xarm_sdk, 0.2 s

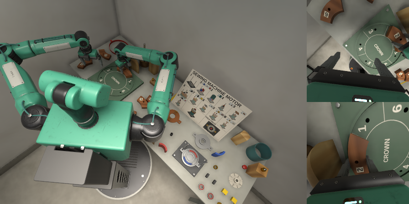R 634 5 58, 0 0 -100, -79 62 0, 49. L 560 200 181, 0 0 -100, 0 -100 0, 110. Base. Camera -146 -245 1015, 47 0 -88, 8 -100 4
right.set_servo_cartesian([634.2, 4.6, 58.4, 179.9, 0.1, -128.0])
right.set_gripper_position(375)
left.set_servo_cartesian([560.3, 200.2, 181.0, 180.0, 0.2, 0.1])
left.set_gripper_position(850)
base.move(0.0, 0.0, 0.0)

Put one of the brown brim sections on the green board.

right.set_servo_cartesian([635.5, 4.4, 56.2, 179.9, 0.0, -128.5])
right.set_gripper_position(299)
left.set_servo_cartesian([560.3, 200.0, 181.0, 180.1, 0.2, 0.1])
base.move(-0.1, 0.1, 0.0)
